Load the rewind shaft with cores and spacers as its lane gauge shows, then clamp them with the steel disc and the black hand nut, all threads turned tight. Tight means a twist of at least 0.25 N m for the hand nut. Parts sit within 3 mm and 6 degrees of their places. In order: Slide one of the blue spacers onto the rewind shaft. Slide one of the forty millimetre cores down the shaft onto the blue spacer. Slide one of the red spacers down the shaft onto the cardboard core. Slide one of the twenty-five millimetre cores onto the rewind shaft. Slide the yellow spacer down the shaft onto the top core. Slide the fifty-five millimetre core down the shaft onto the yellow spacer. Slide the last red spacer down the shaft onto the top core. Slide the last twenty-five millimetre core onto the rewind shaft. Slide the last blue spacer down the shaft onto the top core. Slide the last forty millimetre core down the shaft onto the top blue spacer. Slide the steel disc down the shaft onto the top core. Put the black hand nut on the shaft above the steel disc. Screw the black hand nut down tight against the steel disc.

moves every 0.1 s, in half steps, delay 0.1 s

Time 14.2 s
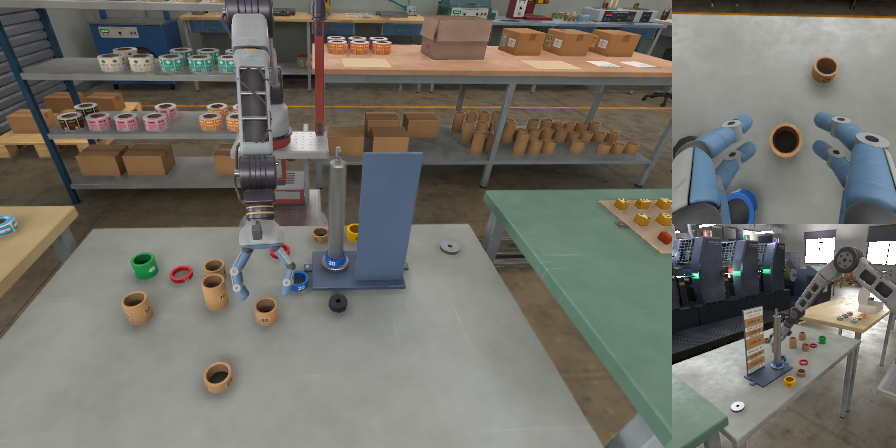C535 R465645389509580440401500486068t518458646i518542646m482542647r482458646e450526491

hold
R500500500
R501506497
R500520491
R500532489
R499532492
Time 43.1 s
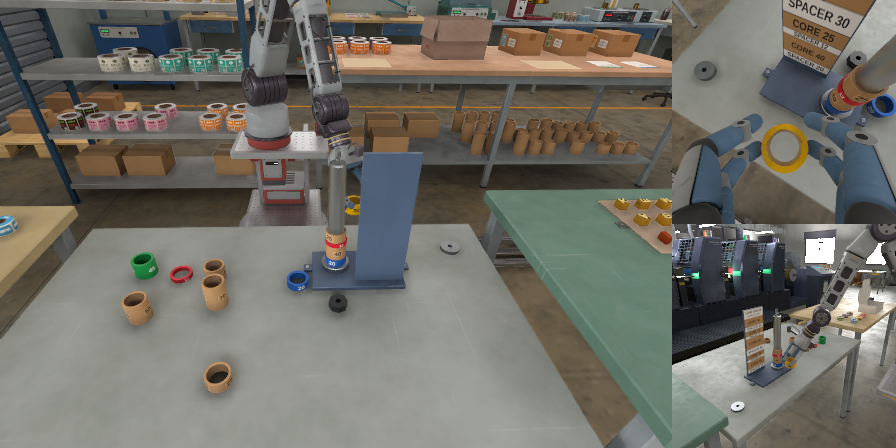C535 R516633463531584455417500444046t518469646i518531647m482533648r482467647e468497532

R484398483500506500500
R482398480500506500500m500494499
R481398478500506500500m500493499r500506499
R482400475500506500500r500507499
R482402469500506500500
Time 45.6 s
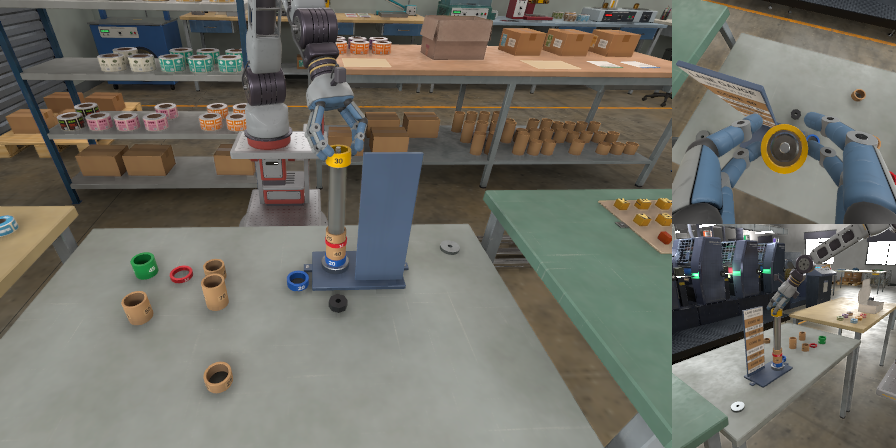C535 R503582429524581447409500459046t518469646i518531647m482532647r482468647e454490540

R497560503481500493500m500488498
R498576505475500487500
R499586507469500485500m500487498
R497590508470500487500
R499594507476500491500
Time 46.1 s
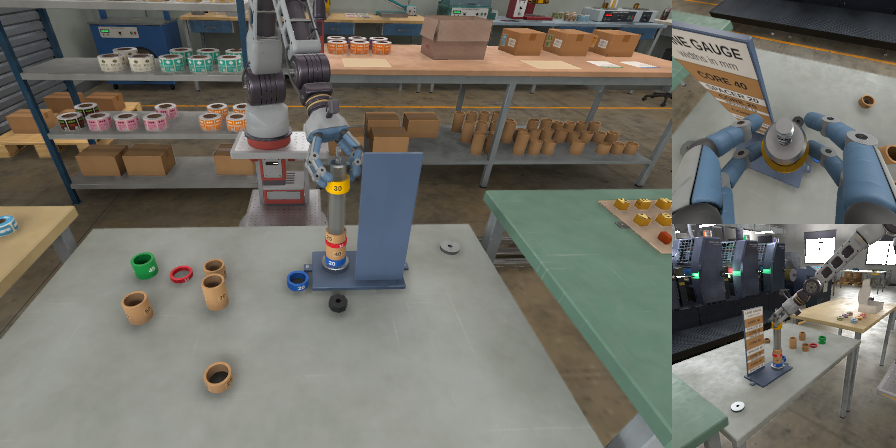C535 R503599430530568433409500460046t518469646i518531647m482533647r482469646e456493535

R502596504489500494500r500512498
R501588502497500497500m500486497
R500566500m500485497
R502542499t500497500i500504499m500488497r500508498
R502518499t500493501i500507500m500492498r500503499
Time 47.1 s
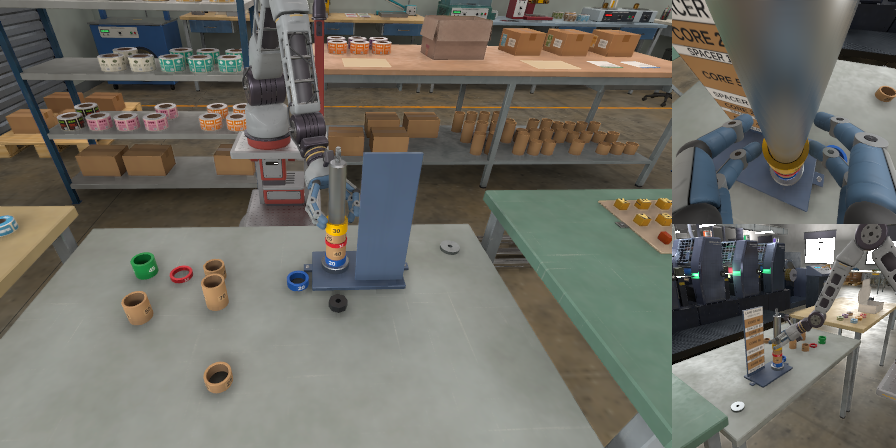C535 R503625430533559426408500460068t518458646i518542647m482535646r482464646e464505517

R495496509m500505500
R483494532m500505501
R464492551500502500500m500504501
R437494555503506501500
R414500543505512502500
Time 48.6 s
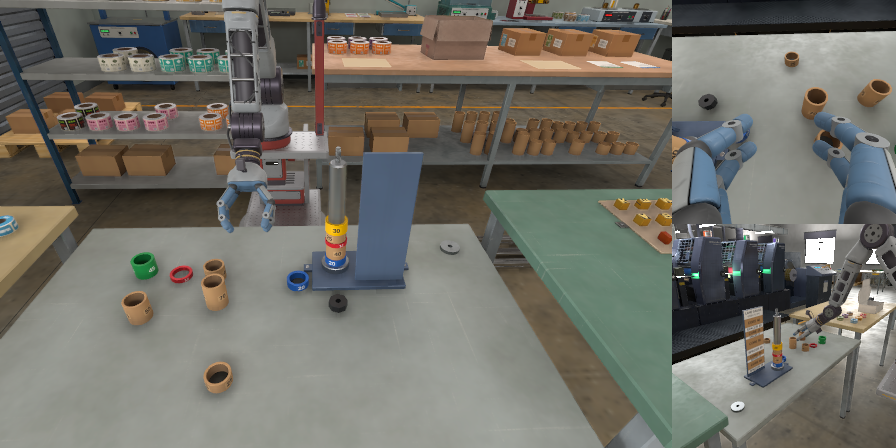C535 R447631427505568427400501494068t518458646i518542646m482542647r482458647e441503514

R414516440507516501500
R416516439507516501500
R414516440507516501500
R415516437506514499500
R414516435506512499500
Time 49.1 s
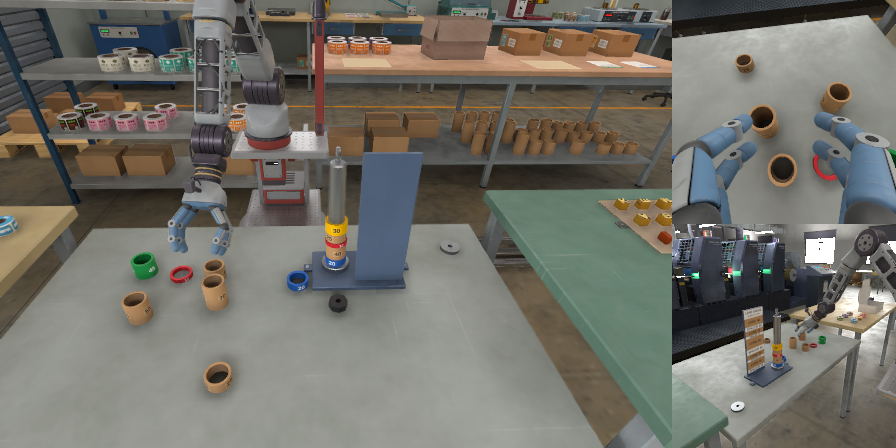C535 R423635410494574433400500509068t518458646i518542646m482542647r482458647e431511505

R416518435506512499500
R418518434506512499500
R422516439506510499500
R434512451506508499500
R453508464504506500500
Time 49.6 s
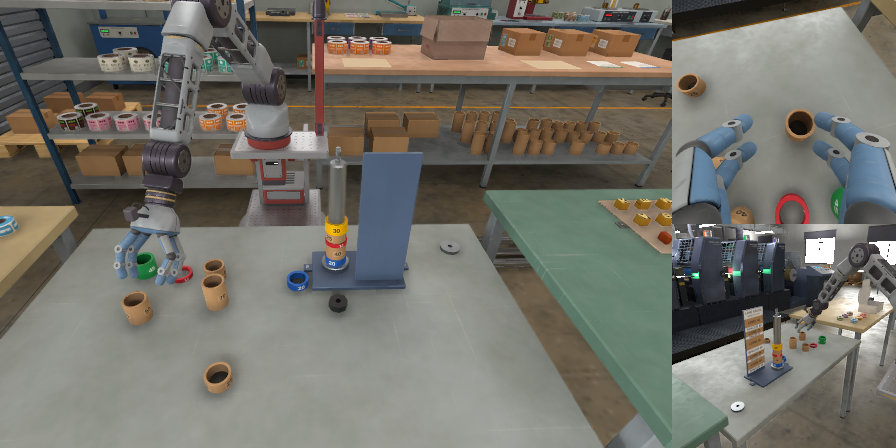C535 R403640394488578438402500519068t518458646i518542646m482542647r482458647e421523495

R475504483
hold
hold
hold
R499518494
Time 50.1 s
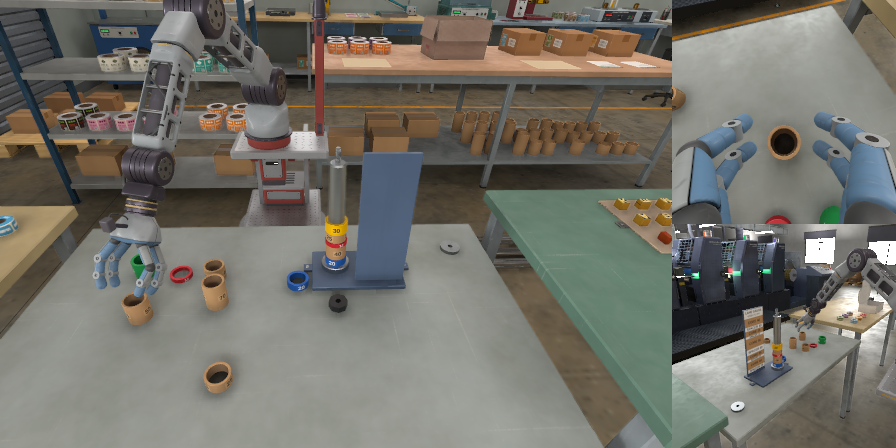C535 R395641388486579441403500522068t518458646i518542646m482542647r482458647e418527492

R498536490
R498540490
R499528492
R500526496
R499520498t500502500i500498500m500498500r500502500
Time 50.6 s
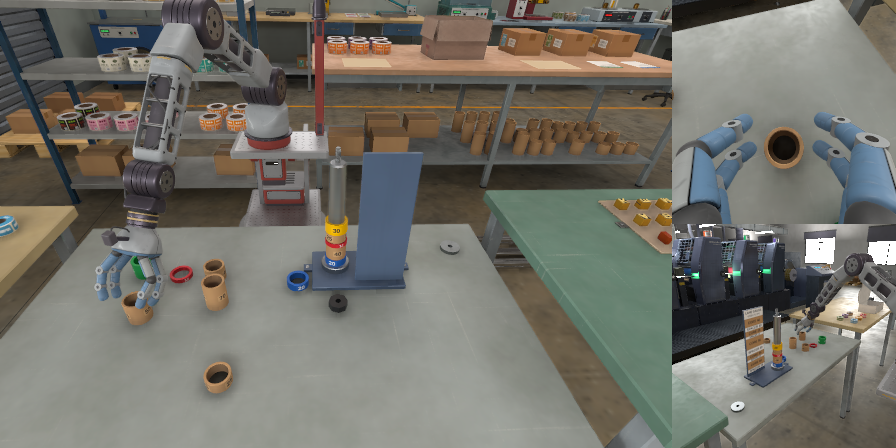C535 R394648386486579441403500522068t518458646i518542646m482542647r482458647e418533488

R500514500t500505500i500495500m500495500r500505500
R500506500t500508500i500492500m500491500r500508500
R500504500t500510500i500489500m500489500r500510500
Rt500504499i500495499m500495499r500506499
Rt500514497i500480495m500480495r500521495
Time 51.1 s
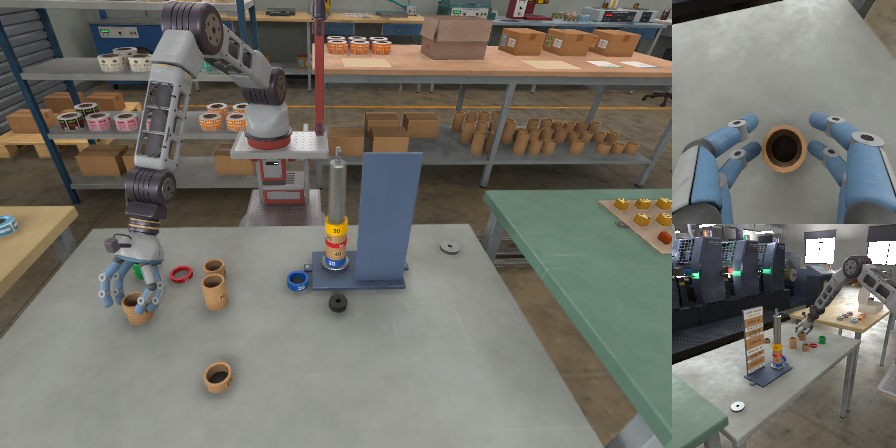C535 R394652385486579441403500522053t518466647i518534647m482534647r482465647e417535487

Rt500502500i500499500m500498500r500502500
Rt500503500i500495500m500492499r500507499
Rt500497502i500506503m500498501r500501501
Ri500503501r500502500
R500494500m500497500r500503500
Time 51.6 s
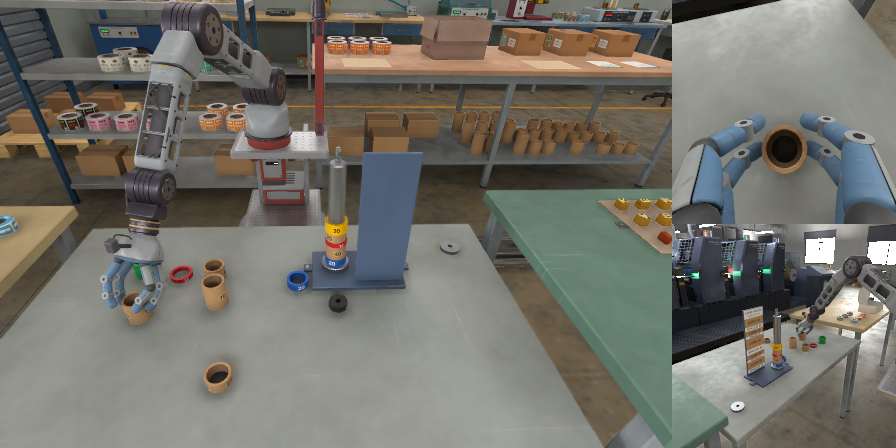C535 R394652385486579441403500522037t518473646i518526645m482531646r482469646e417535487

R500486500m500496500
R506470504r500504500
R516454506500498500500m500495499
R536436512500494500500r500505499
R557426519500492500500m500495499
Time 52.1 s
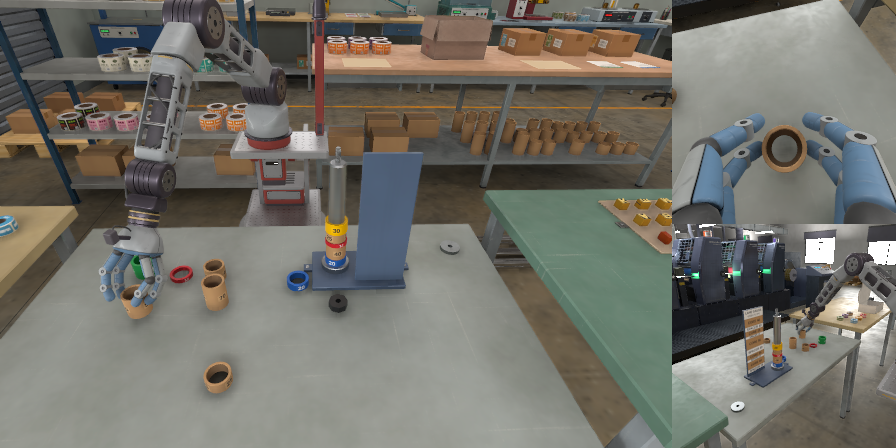C535 R395647386486579441402500522042t518471647i518529646m482531647r482469647e418531490

R565422523500492500500m500495499r500506499
R568426524502490499500m500494499
R570426524502490499500r500506499
R572426523500490500500
R571426525500490500500m500493498r500507498
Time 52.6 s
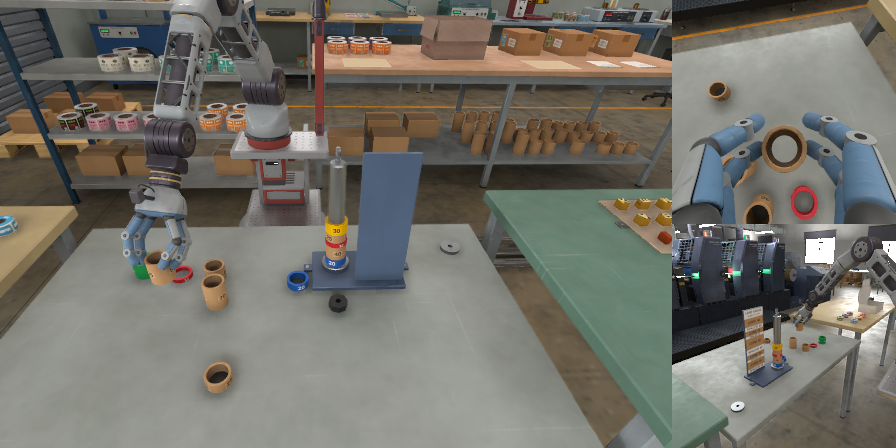C535 R411627392491579440401500514042t518471647i518529646m482531647r482469647e427514501

R572428525500488500500
R572430525502488499500
R573430526502488499500m500492499r500507499
R573430526500488500500r500508499
R575432526500488500500
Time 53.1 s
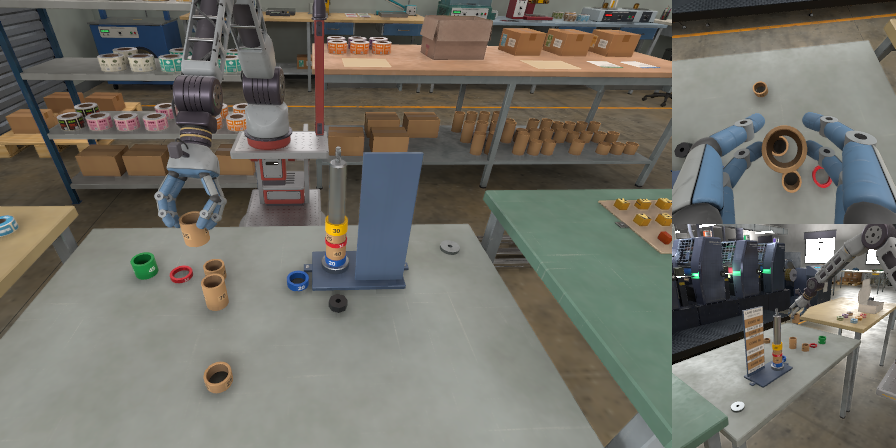C535 R432606400498579439400500503042t518471647i518529646m482531647r482469647e436502515

R576434527500488500500m500492498
R576434527500488500500m500491498r500509498
R576436527502486499500
R578438528502486499500
R581440529500486500500m500491498
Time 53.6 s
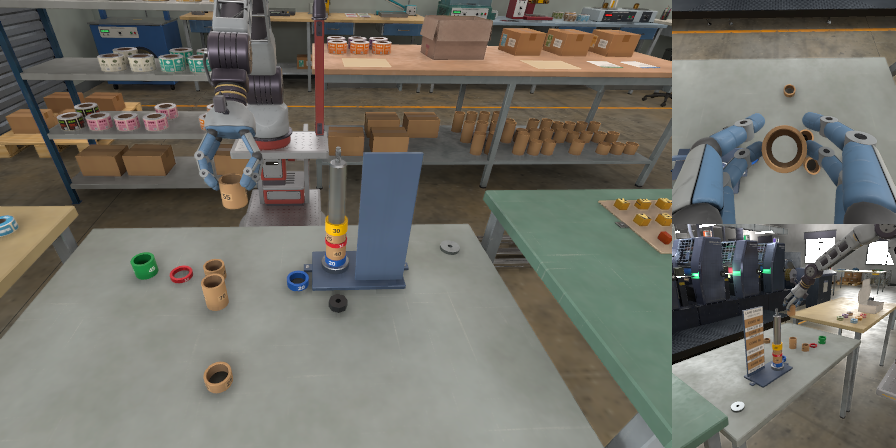C535 R453588408505580440400499491042t518471647i518529646m482530647r482470647e442494529

R582442531500486500500m500490498
R583446533500484500500r500510498
R583448533500484500500
R585454534502484499500
R588460535501482497500
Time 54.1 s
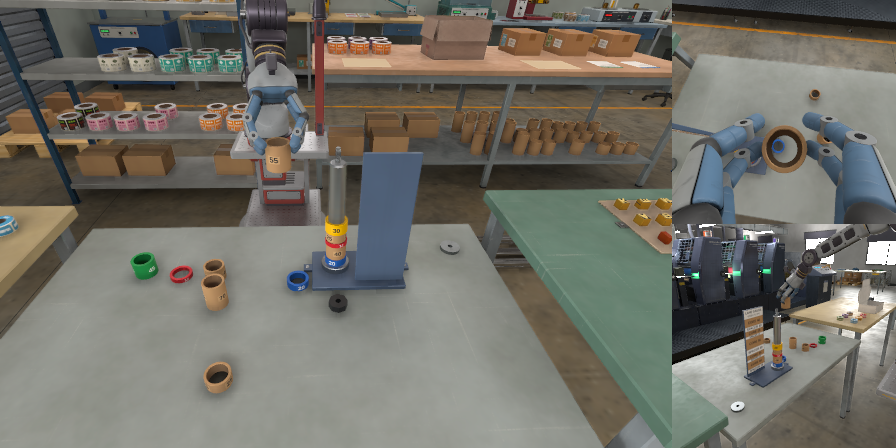C535 R476572417513579441403499477042t518471647i518529646m482530647r482470647e447489540

R591468536499482498500m500489497r500511498
R589474537500482500500
R576486534500484500500
R558494527502488499500
R533498514502494499500m500489498r500512498
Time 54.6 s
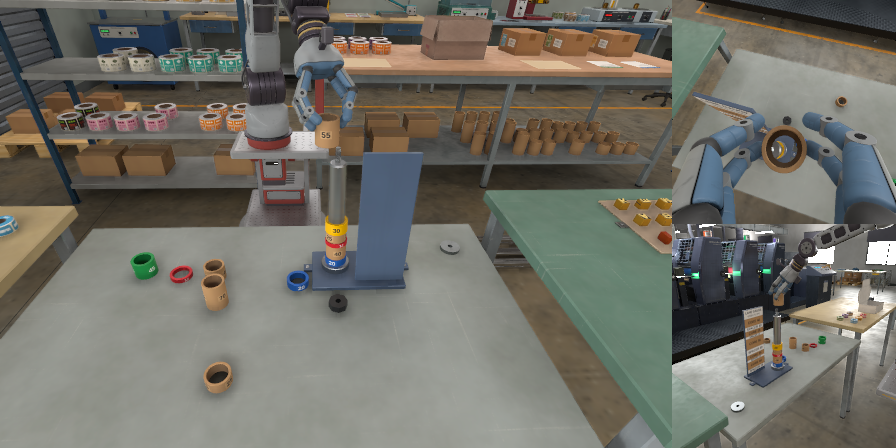C535 R499564427522579444407499462042t518471647i518529646m482530646r482470647e450488546

hold
R500500500m500488498
hold
R500506500r500512497
R500528500497500499500
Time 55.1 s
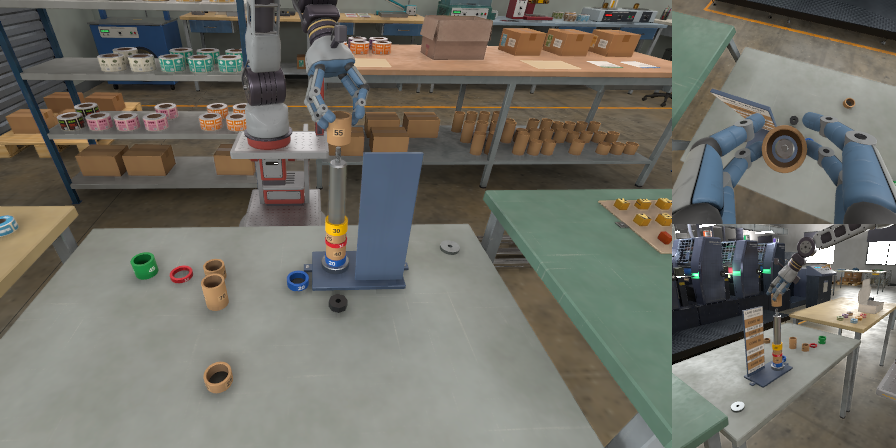C535 R503564429524580445408500460042t518471647i518529646m482530647r482470647e451488546

R502550499495498498500m500487497r500513497
R502554499
R500546500
R500536500
R501532502499500498500r500513497
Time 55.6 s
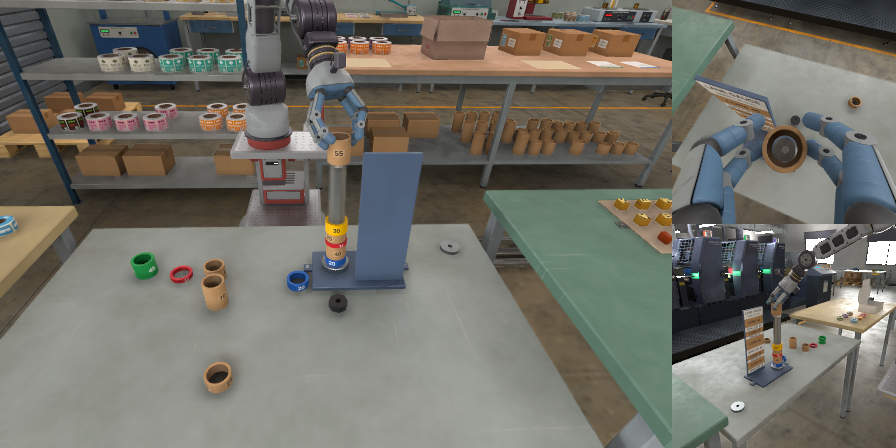C535 R504576429525578443409500459042t518471647i518529646m482530647r482470647e452489544

R501544502497500497500m500486496
R499562503492500497500r500513497
R499584503487500495500
R500598504483500492500m500485496
R500604504483500492500r500513497
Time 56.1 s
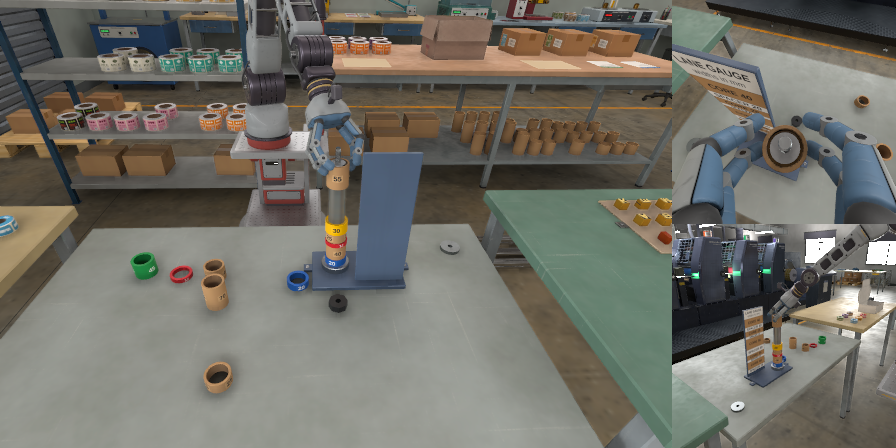C535 R503593429528573437409500459042t518471647i518529646m482531646r482471647e454491539

R499596503484500494500
R501574502491500495500
R503548501497500497500t500498500i500502500m500486497r500512497
R502524499t500495500i500505500m500489497r500507498
R502510499t500492500i500508500m500493498r500502498
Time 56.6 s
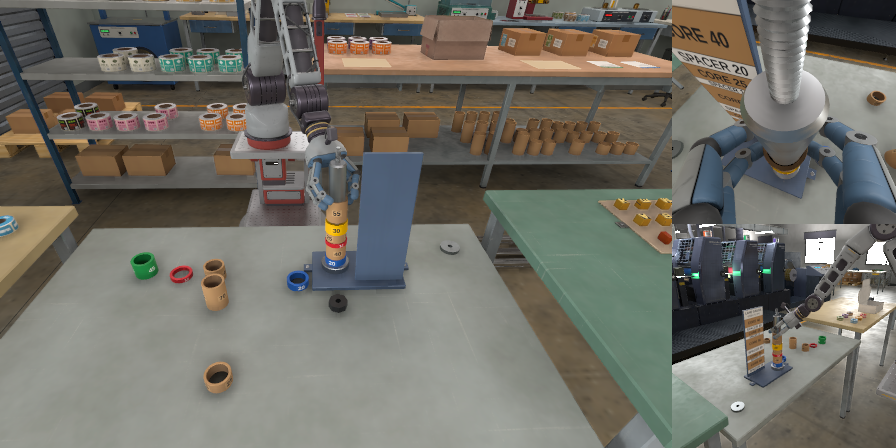C535 R503612430530566431409500459044t518470647i518530646m482531646r482471646e460497527

Rt500490500i500510500m500498499r500497499
Ri500508500m500500499r500495500
Rm500501499r500494500
Rm500502500r500492501
Rm500503500r500493501
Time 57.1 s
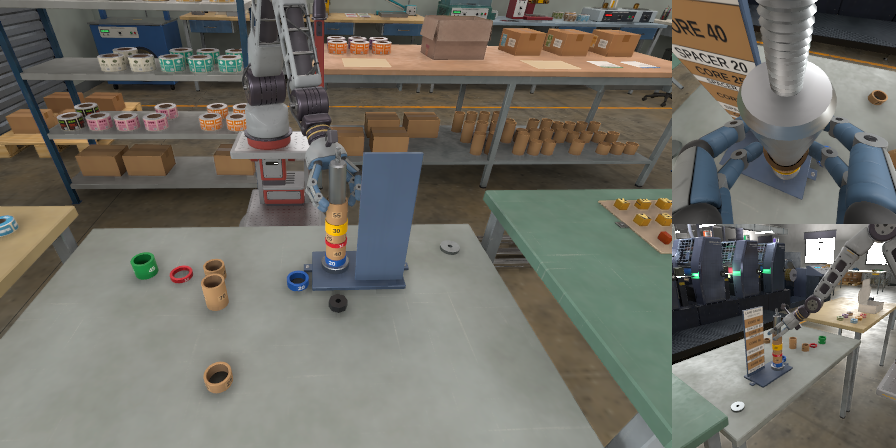C535 R503613430530566431409500459065t518460647i518540646m482533646r482465646e460498526

R494498511t500499500m500505501r500494501
R481492537t500497500i500503500m500508501r500494500
R467490554500506500500m500508501r500496500
R454494560500516500500i500503500
R445500558503526501500
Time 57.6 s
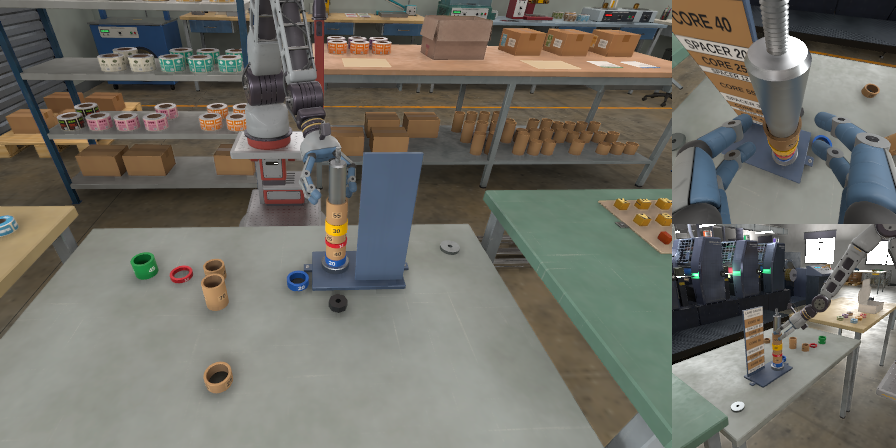C535 R498612438528566430407500462070t518457647i518543646m482542647r482457647e458495531

R436502548503532501500
R429508538505536502500
R426508531505538502500
R426506520504538500500
R423506508504538500500
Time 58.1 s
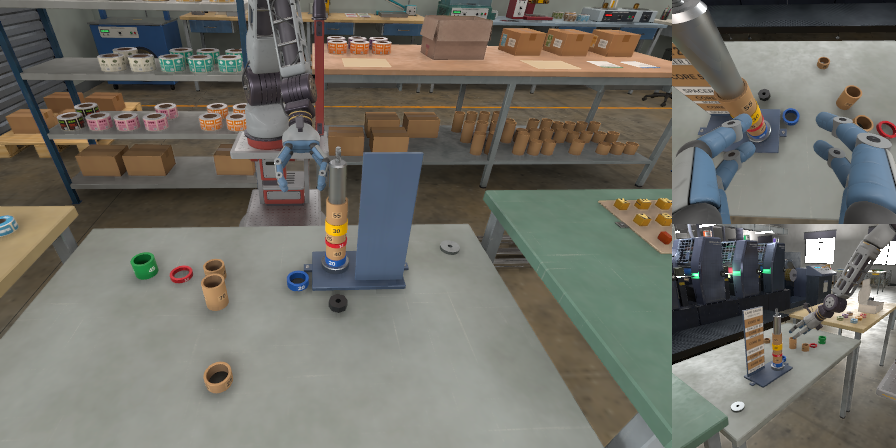C535 R479613449505568427400500493071t518457647i518544646m482543647r482456647e455490540

R420506497505538502500
R416504483504538500500
R413506471506538499500
R410510461506538499500
R412518456506538499500
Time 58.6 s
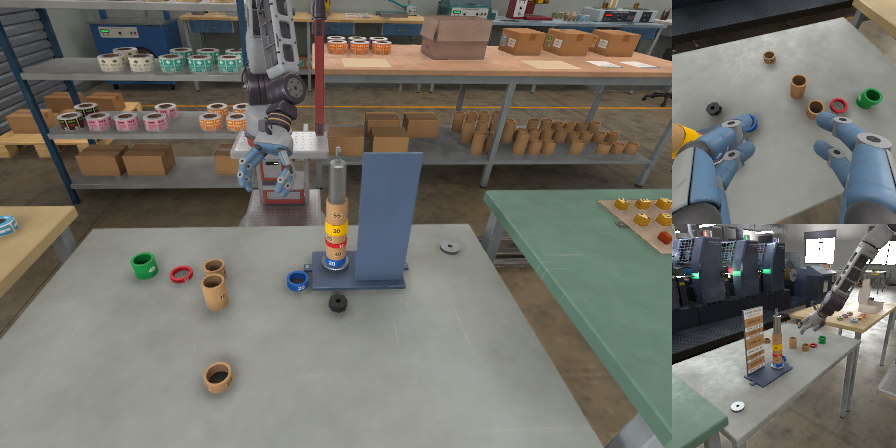C535 R455614445481572433404500528071t518457647i518544646m482544647r482456647e451491538

R417528456505538498500
R420538459505538498500
R424546462505538498500
R427552465505538498500
R430556466505538498500
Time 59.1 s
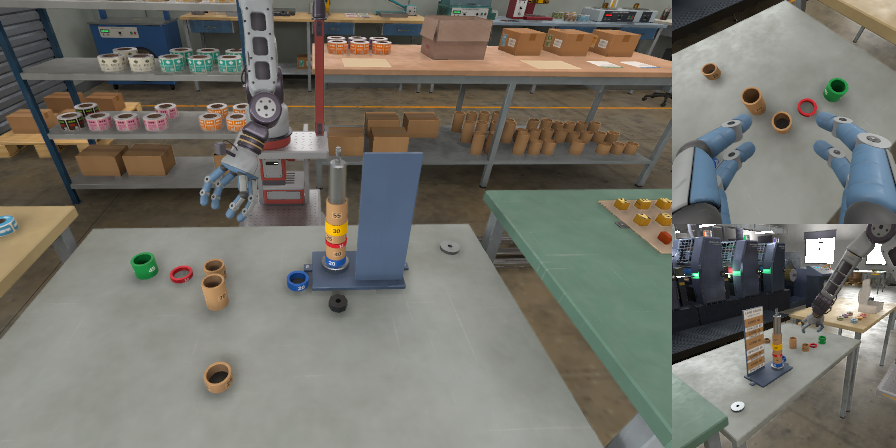C535 R433624434461576448420500560071t518457647i518544646m482544647r482456647e448498522

R431560468505538496500
R431564468503536497500
R433566469502536495500
R434568470504536494500
R438564473502534495500
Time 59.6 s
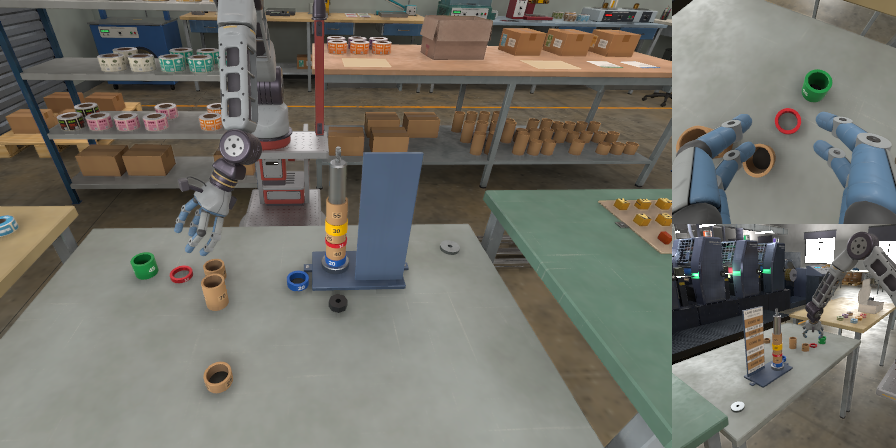C535 R416640426451580465443500582071t518457647i518544646m482544647r482456647e443513502

R450556476503528497500
R467538484501520497500
R484518494
hold
hold
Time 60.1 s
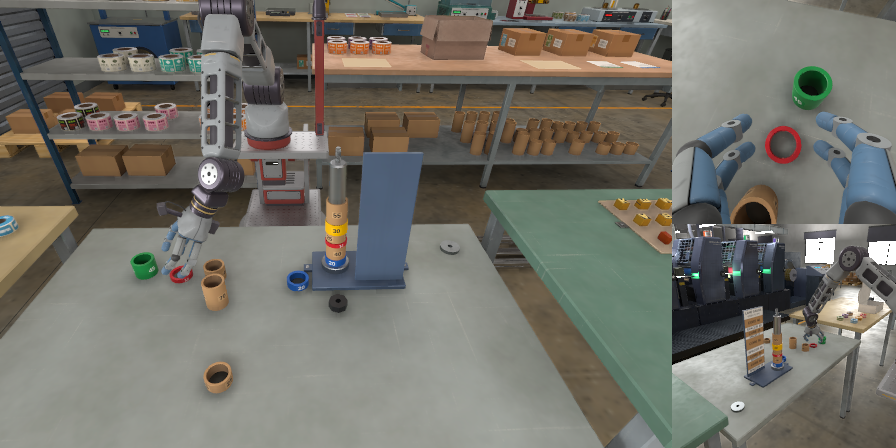C535 R404652421447582479462500593071t518457647i518544646m482544647r482456647e437525491

R498516496
R494534492
R493536494
R497526497
R499516498
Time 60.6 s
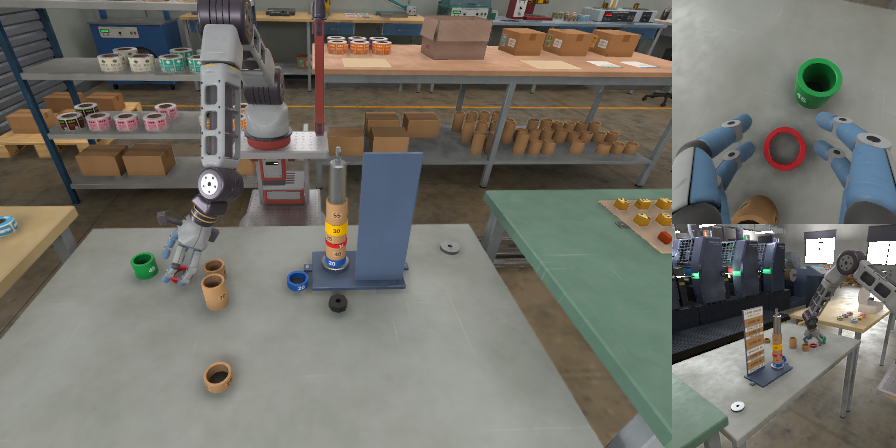C535 R403658420447582479462500593071t518457647i518544646m482544647r482456647e437529488

R500510500
hold
R500504500
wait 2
R501502502t500502500i500498500m500499500r500502500
Rt500505500i500495500m500495500r500505500
Rt500508500i500491500m500492500r500509500
Rt500510500i500489500m500489500r500511500
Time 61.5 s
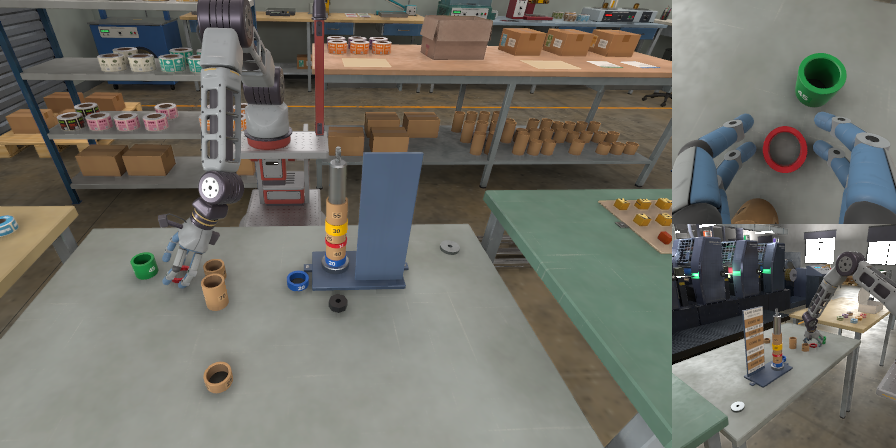C535 R403660420447582478462500593068t518459647i518542646m482543647r482458646e437531487

Rt500505500i500495500m500490500r500505500
Rt500504500i500495500m500495500r500505500
Ri500498500m500499500r500502500
R500500500t500508498i500490498m500490498r500511498
R500498500t500515496i500480495m500479495r500521495
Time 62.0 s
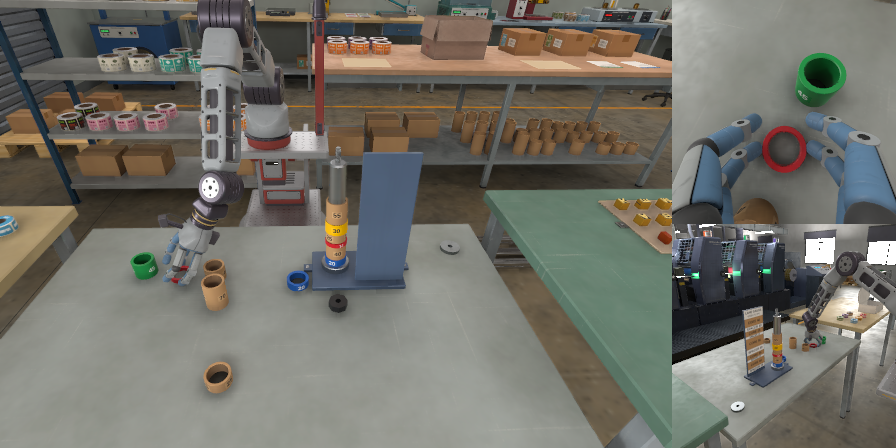C535 R403660420447582478462500593049t518468647i518532647m482534647r482466647e437531487

R500490500500498500500t500499500i500501500m500497500r500502500
R501468506499494503500i500507502
R500446515498490505500
R500430529495480509500m500497500r500503500
R501424541494470511500m500496500
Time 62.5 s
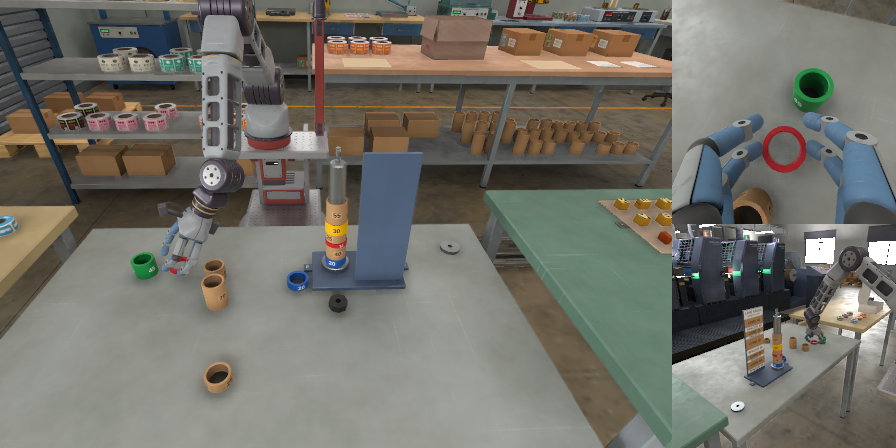C535 R403653421447581475458500591044t518470646i518529646m482533647r482467647e437525491

R506422548492466512500r500504500
R510424546492464512500
R513426544492464512500m500495499r500505499
R519428542492464510500
R524428540491464509500r500506499
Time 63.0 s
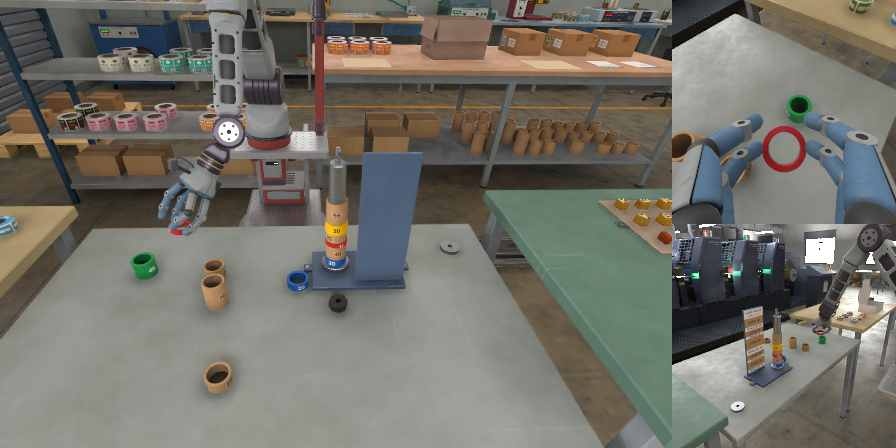C535 R406630434450572451430500571045t518469646i518530647m482533647r482467647e437506510

R530426537492464506500m500495499
R538428531494462505500m500494499
R543430527494462505500r500506499
R552432523495462502500r500507499
R558432518496462502500
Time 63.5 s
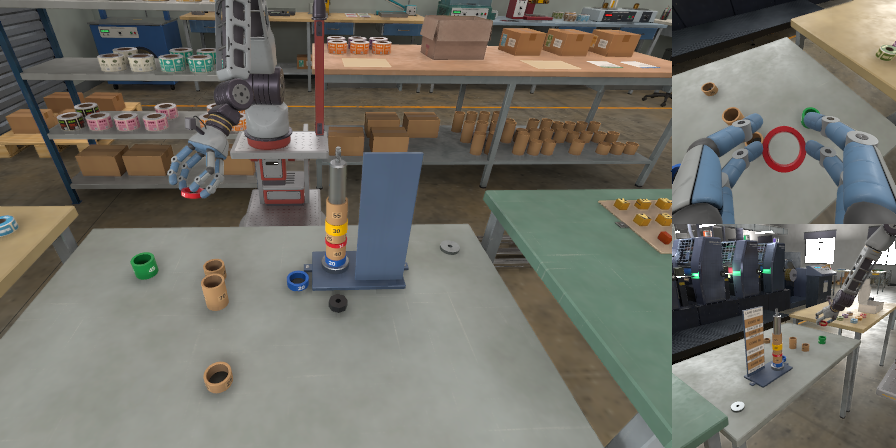C535 R414612442465565433411500545045t518469646i518530647m482532647r482467647e437491534

R567434512498460501500m500493499
R573436507500460500500r500508499
R577442501502462499500
R581446494504462498500
R587450489506466499500m500492498
